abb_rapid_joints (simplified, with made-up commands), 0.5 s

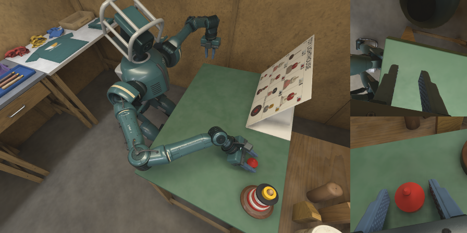R joints 86 43 -84 87 -128 55 49, 678 -218 818, 76 7 -65, 10 -100 0, 60. L joints 147 87 -117 130 112 -111 -44, 279 351 881, -1 1 -100, 100 0 -1, 32. Torso joints 178. Base. Camera 582 -551 1506, -37 49 -79, 88 46 -13
T_ROB_R: MoveAbsJ [85.9,42.9,-84.2,86.9,-128.3,55.5,48.6], v10, fine, tool0;
T_ROB_R: g_MoveTo 59.7;
T_ROB_L: MoveAbsJ [147.4,87.2,-117.5,130.1,112.2,-111.3,-43.8], v10, fine, tool0;
T_ROB_L: g_MoveTo 31.8;
Set_torso [178.4];
Set_base [0.0,0.0,0.0];

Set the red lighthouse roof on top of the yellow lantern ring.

T_ROB_R: MoveAbsJ [85.7,42.9,-84.2,86.8,-128.4,55.3,48.7], v10, fine, tool0;
T_ROB_R: g_MoveTo 19.0;
T_ROB_L: MoveAbsJ [147.4,87.2,-117.4,130.1,112.3,-111.3,-43.8], v10, fine, tool0;
Set_base [-0.2,0.0,0.0];
